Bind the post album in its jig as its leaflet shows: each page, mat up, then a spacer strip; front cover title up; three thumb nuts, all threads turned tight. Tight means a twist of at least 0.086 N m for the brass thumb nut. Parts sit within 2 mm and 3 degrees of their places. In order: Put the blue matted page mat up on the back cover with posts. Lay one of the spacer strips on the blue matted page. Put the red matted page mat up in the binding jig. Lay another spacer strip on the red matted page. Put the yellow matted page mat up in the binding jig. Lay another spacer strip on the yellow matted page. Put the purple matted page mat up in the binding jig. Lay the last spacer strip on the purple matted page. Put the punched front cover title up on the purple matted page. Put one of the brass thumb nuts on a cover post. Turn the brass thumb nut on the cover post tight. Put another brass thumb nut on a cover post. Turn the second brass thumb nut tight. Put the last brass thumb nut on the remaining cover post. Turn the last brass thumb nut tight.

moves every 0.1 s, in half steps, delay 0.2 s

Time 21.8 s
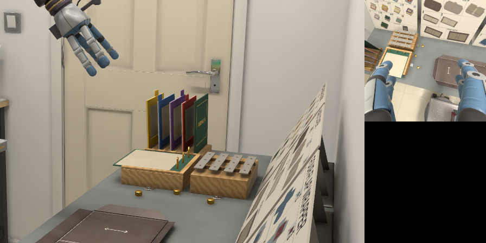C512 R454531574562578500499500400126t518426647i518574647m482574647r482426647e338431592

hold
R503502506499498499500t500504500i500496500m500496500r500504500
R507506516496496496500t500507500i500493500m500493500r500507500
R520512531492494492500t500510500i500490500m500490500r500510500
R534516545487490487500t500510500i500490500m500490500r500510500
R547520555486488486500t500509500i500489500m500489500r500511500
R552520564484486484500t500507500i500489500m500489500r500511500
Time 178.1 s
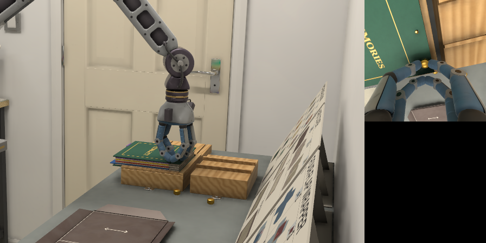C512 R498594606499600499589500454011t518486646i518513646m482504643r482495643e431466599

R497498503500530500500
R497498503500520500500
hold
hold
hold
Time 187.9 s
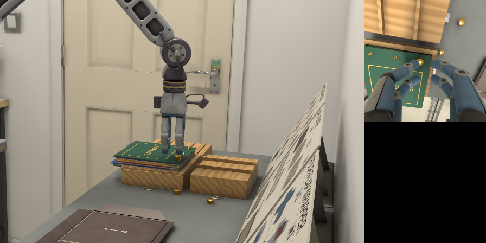C512 R497588606501600500500500400021t518481647i518518646m482519647r482481647e427462599

R510510436497408497500
R509522449497406500500
R504538467496408501500
R501554482497414503500
R499558493499432504500
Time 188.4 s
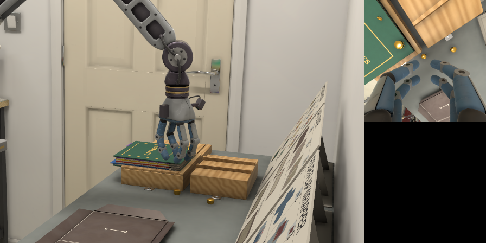C512 R499590590502600500575499434021t518481647i518518646m482519647r482481647e428463590

R497556497500454503500
R497540500499476501500
R500524500500492500500
R501512501500498500500
hold
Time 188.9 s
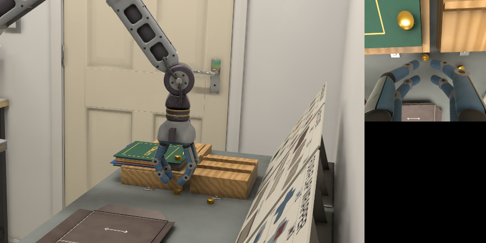C512 R499603588499600500596501474021t518481647i518518646m482519647r482481647e435471589

hold
hold
R500506500t500497500i500504500m500503500r500497500
R500512500
R500520500
R500526500
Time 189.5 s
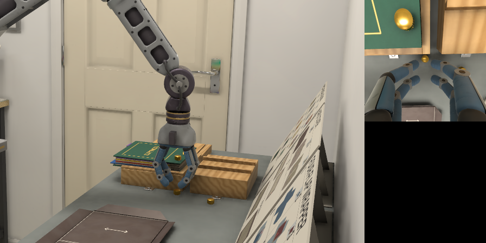C512 R499605589499600500597501475022t518481647i518519646m482519647r482481647e436472589

R500526500
R500520500
R500516500
R500512500
hold
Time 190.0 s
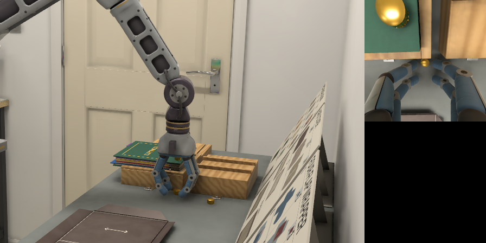C512 R499611589499600500597501474028t518478647i518522646m482522647r482478647e439476589

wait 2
Rt500504500i500497500m500496500r500504500
Rt500506500i500493500m500495500r500505500
Ri500490500m500495500r500505500
Rt500506500i500495500m500495500r500505500
Rt500505500i500495500m500495500r500505500
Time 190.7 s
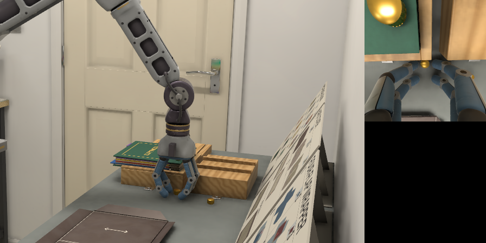C512 R499612589499600500597501474023t518481647i518520646m482519647r482481647e440477589

Rt500502499i500498499m500499499r500501499
Rt500505498i500491497m500494498r500506498
Rt500509496i500485494m500489495r500511495
Rt500512495i500482492m500486494r500515494
Ri500483493r500511495
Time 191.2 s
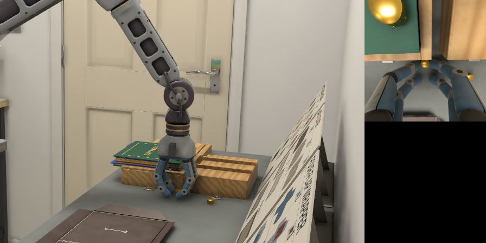C512 R499612589499600500597501474014t518485647i518515647m482514646r482486646e440477589

R500496500t500513495i500482493m500492497r500508497
R500490500i500483493
R500474500
R501450499500502500500
R503426503501508499500
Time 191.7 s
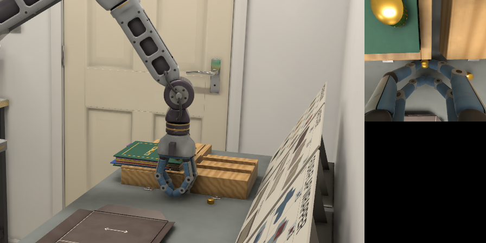C512 R499611589499600500597501474012t518486647i518514646m482506643r482494643e439476589

R506408508500518497500
R507414530500526497500
R508436559500532497500
R508466591501534499500
R508488610501532501500
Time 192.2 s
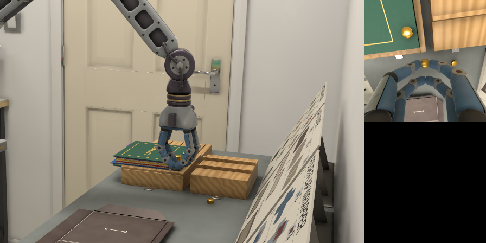C512 R500592591501600500593499463012t518486647i518514646m482506643r482494643e431465590

R507500617501530501500
R504504615501528501500
R503508599501524501500
R501514581500520503500
R499514558500514503500
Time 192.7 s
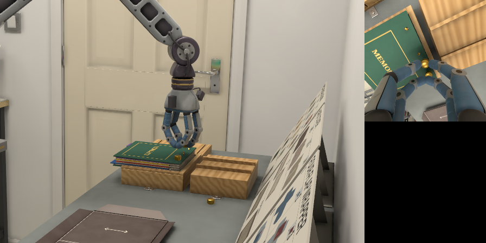C512 R502588619501600500578499437012t518486647i518514646m482506643r482494643e430466605

R499510538501510501500
R499506518
hold
hold
R500498500
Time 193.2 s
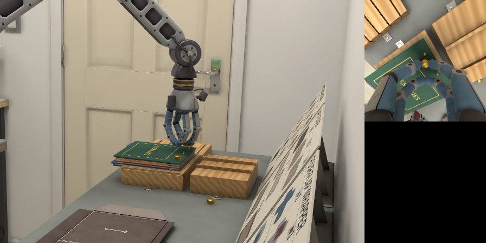C512 R502590633499600500570500428012t518486647i518514646m482506643r482494643e431470613

hold
R501500501
R506502506
R507502507
R507502507
R508502506
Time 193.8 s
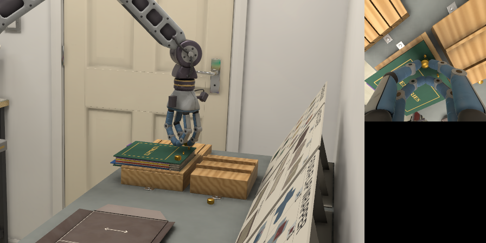C512 R503591634499600500570500428012t518486647i518514646m482506643r482494643e432471613

R508502506
R504504504
R501506501
R500508500
R500506500
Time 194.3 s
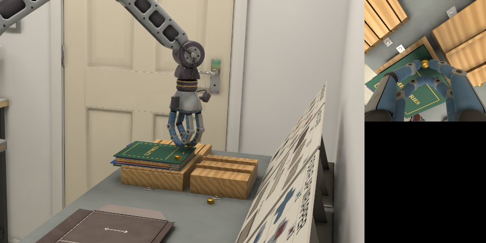C512 R504591636499600500570500428012t518486647i518514646m482506643r482494643e433472614

R500506500
R500504500
hold
R500500500
hold
